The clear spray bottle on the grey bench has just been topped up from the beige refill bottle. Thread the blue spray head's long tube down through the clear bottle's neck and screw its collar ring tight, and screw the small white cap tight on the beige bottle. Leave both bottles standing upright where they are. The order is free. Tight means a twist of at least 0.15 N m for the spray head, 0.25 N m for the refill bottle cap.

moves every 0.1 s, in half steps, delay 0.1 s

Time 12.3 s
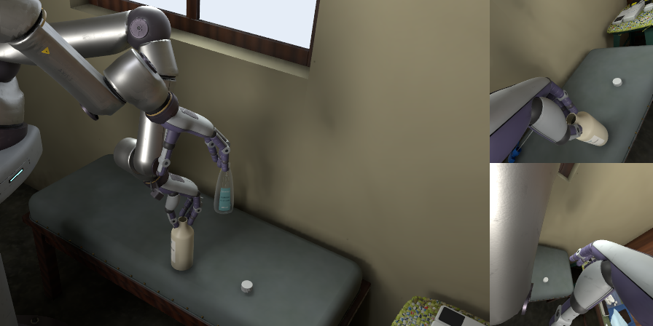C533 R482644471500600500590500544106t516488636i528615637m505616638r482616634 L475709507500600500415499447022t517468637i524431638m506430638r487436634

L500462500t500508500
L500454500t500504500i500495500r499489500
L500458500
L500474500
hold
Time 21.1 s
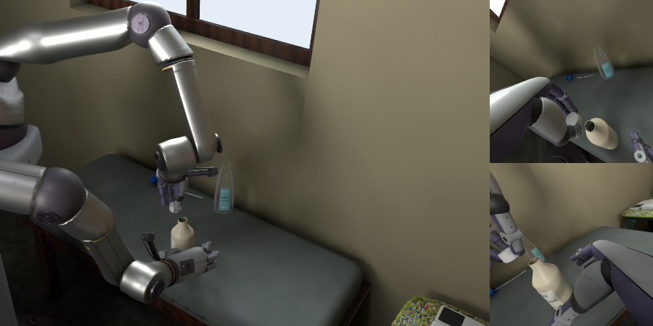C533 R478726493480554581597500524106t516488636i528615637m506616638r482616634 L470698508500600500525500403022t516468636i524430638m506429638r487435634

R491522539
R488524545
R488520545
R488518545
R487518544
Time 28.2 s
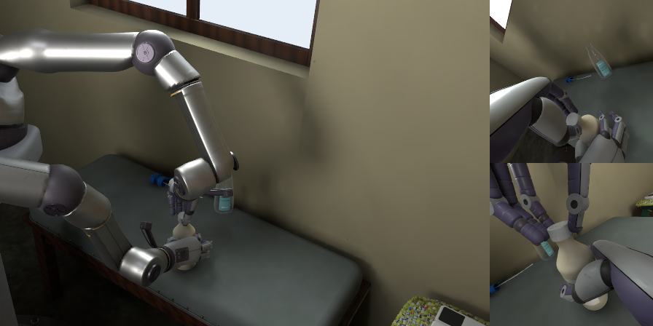C533 R473735513479554581597501524051t521536637i526590641m505616638r482616634 L476705507490599508524510403022t516469637i524431638m505430638r487435634

L500504500499510498500t501488497i499508498m500503499
L500502500500512500500
L500502500500514500500
L500502500500514500500
L499502498500514500500
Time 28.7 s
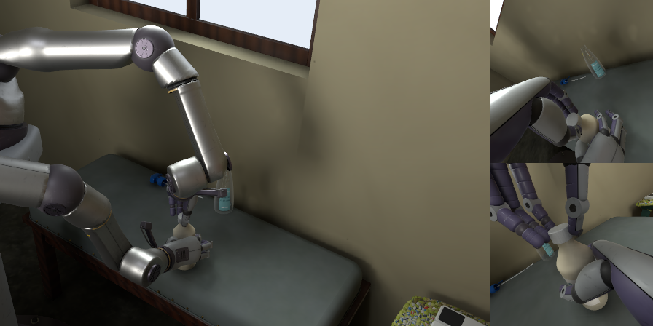C533 R473735513479554581597501524051t521536637i526590641m505616638r482616634 L476706507494600506515507401022t516469637i524431638m506430637r487435634

L499504498500514500500
L500504500500514500500
L500504500501514502500
L500504500500512500500
L499504498500512500500
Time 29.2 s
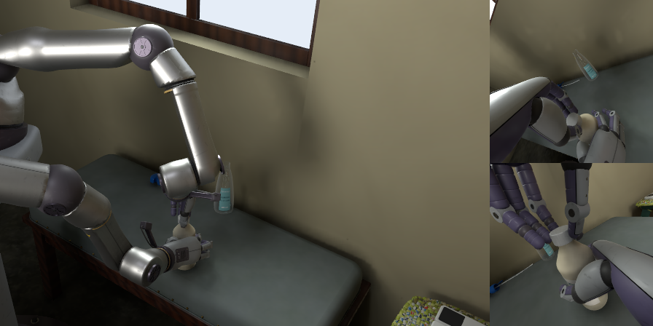C533 R473735513479554581597501524051t521536637i526590641m505616638r482616634 L476707507495600507501507400022t516469637i524431638m505430637r487435634

L499502498500514500500
L500504500500514500500
L500502500500514500500t501487497i499510497
L499502498500514500500t501485496i499511496m500505498
L500502500500514500500t501483496i499512496
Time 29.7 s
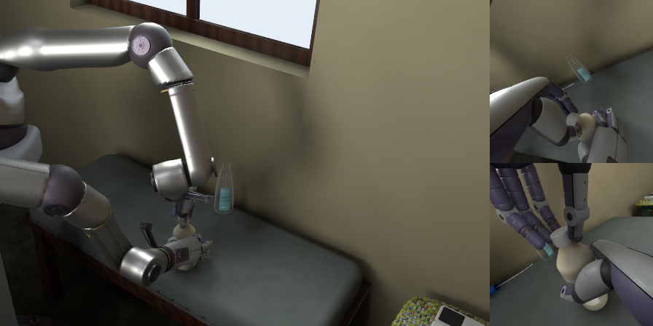C533 R473735513479554581597501524051t521536637i526590641m506616638r482616634 L476707507496600507488507401022t516469637i524431638m506430638r487435634

L500502500501514502500
L500504500501514502500
L500504500500514500500t502484495
L500502500500512500500
L499502498500512500500
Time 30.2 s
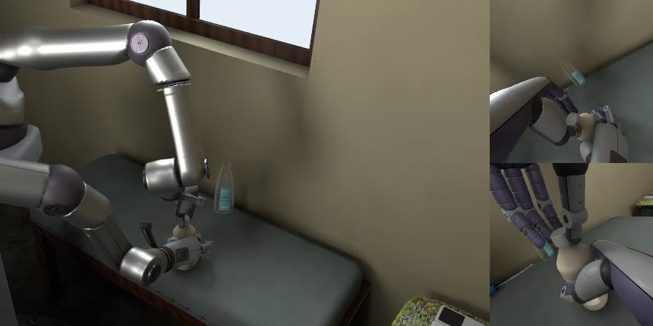C533 R473735513479554581597501524051t521536637i526590641m506616638r482616634 L476707507496600508475507403022t516468637i524431638m505430638r487435634

L499502498500512500500
L500502500500508500500
hold
hold
hold
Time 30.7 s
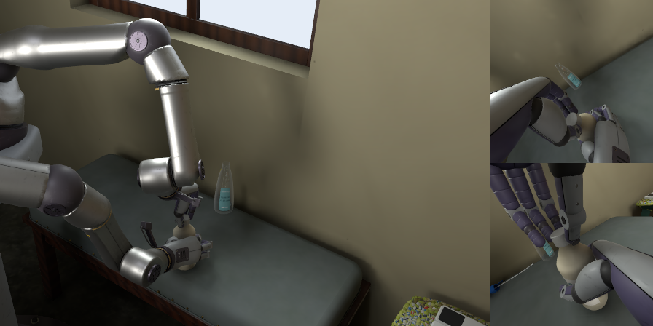C533 R473735513479554581597501524051t521536637i526590641m505616638r482616634 L476707506497600508467507406022t516468636i524431638m505430638r487435634

L500504500499500498500
L498506501495500496500
L498508501493500497500
L500508500492500499500
L500506500492500499500
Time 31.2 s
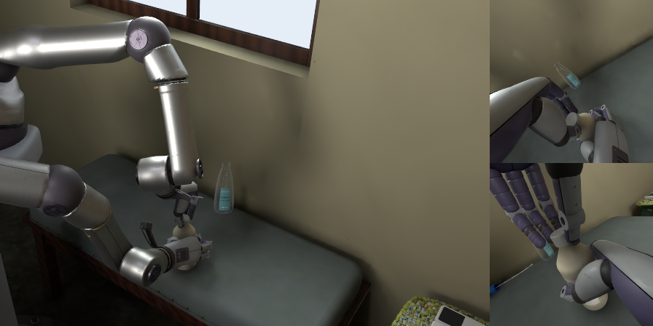C533 R473735513479554581597501524051t521536637i526590641m505616638r482616634 L476708507499600505467504406021t516468636i524431638m505430637r487435634

L500508500492500499500
hold
L499508498
hold
hold
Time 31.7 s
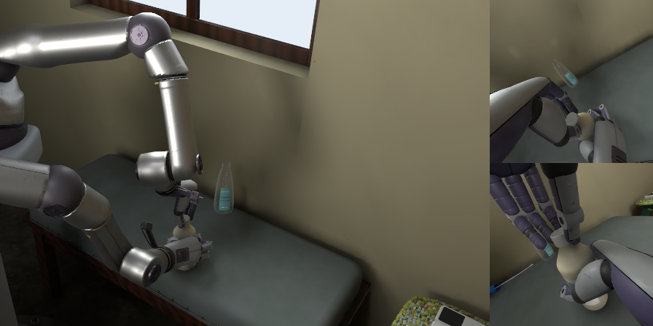C533 R473735513479554582597501524051t521536637i526590641m506616638r482616634 L476708506500600500467500406021t516468636i524431638m505430637r487435634

hold
hold
hold
L499508498500504500500
L499508498500510500500
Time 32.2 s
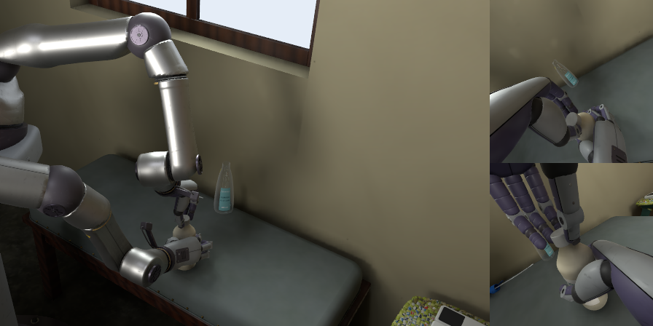C533 R473735513479554582597501524051t521536637i526590641m505616638r482616634 L476708506500600501467501406021t516468636i524431638m506430637r487435634

L499510498498514501500
L499510498498516501500
L499508498498518501500
L499508498498518501500
L499508498498516501500
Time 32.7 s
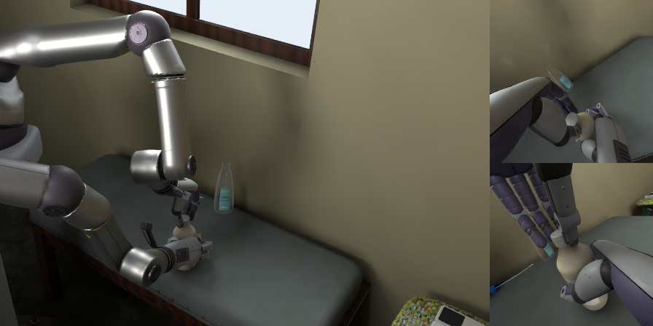C533 R473735513479554582597501524051t521536637i526590641m506616638r482616634 L476708506500600501454500411021t516469636i524431638m506430637r487435634

L499508498500516500500
L499510498500516500500
L499508498498516501500
L499508498498512501500
hold
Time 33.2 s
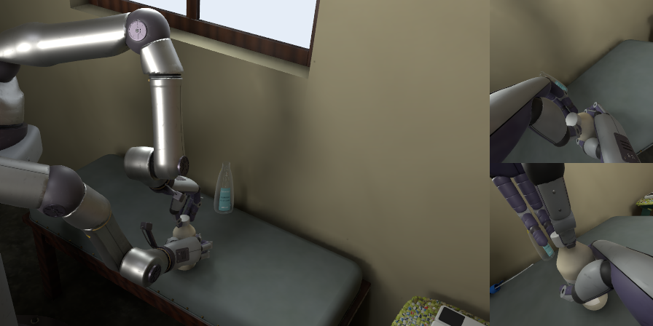C533 R473735513479554582597501524051t521536637i526590641m506616638r482616634 L476708506500600500441500419021t516469636i524431638m506430637r487435634

hold
Lt502479494i499514495m500506498
Lt504467487i498521491m500509496
L499508498498506501500t505462485i498524490m500511496
L499508498498528501500t505462484i498524490
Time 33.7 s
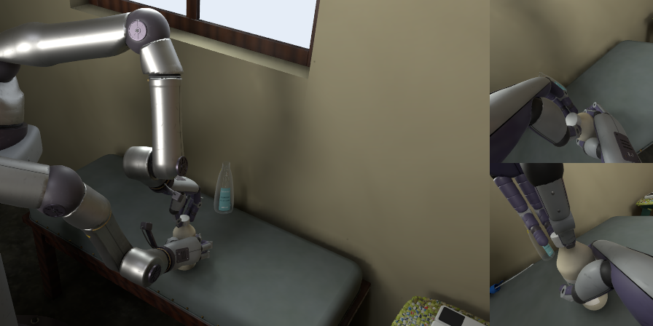C533 R473735513479554582597501524051t521536637i526590641m506616638r482616634 L476708506500600501440501420020t516468636i524432638m505431637r487435634

L499508498500550500500m500511496
L498508497500562500500
L498508497498564501500
L499508498498564501500
L499506498498564501500
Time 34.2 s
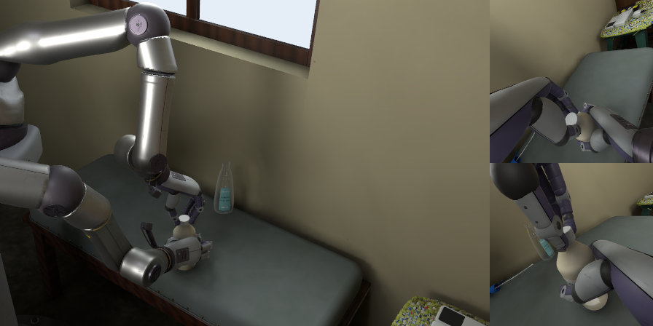C533 R473735513479554582597501524051t521536637i526590641m505616638r482616634 L476708506500600501409500459020t515468636i524432638m506430637r487435634

L498508497498564501500
L498508497500564500500t507462484m500512495
L499506498498564501500
L499506498498564501500
L499506498497564500500
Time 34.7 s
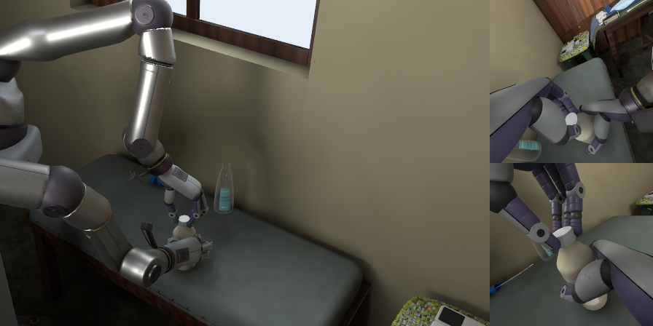C533 R473735512479554582597502524051t521536637i526590641m506616638r482616634 L476708506500600501402500518020t515468637i524432637m506430637r487435634

L499508498497564500500
L499508498498564501500
L499506498498564501500
L497506500498564501500
L498506501500560500500
